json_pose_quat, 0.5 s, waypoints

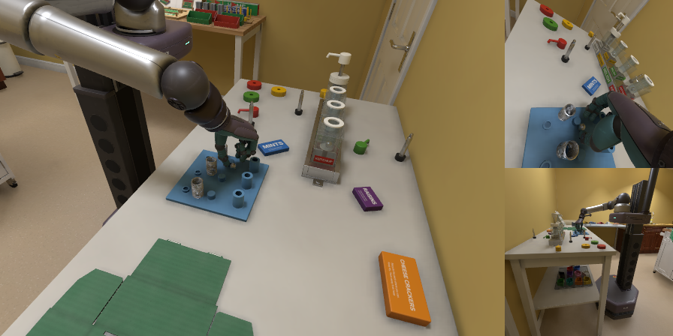R 418 -221 900, 0 0 -100, 57 82 0, 25, tips 15 27 124, 24 67 125, 7 67 125, -10 40 66, -21 39 60. Base. Camera 582 -708 1289, -18 76 -63, 96 28 7
{"arm": {"position": [0.418, -0.221, 0.900], "rotation": [0.002, -0.297, -0.955, -0.001], "gripper": 0.025, "thumb": [0.015, 0.027, 0.124], "index": [0.024, 0.067, 0.125], "middle": [0.007, 0.067, 0.125], "ring": [-0.010, 0.040, 0.066], "little": [-0.021, 0.039, 0.060]}, "base": [0.000, 0.000, 0.000]}

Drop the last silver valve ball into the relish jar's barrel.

{"arm": {"position": [0.418, -0.221, 0.884], "rotation": [0.001, -0.297, -0.955, -0.001], "little": [-0.021, 0.040, 0.059]}}
